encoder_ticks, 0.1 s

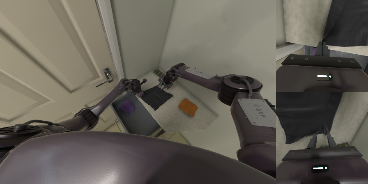R joints 76 20 -109 56 -46 0 -15, 641 -122 862, 25 16 -95, 55 79 28, 36. L joints 24 13 -34 76 -45 -65 33, 554 72 834, 31 -6 -95, -67 -72 -17, 2. Torso joints 834. Base. Head 9 57. Camera 126 11 1531, 53 8 -84, 15 -99 0
2917,2271,813,2682,1521,2045,1876,36,2326,2196,1658,2913,1537,1304,2423,2,834,0,0,2048,2147,2699

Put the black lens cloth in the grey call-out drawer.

2890,2330,840,2731,1595,2039,1879,36,2326,2196,1658,2913,1538,1304,2423,5,834,0,0,2048,2148,2698
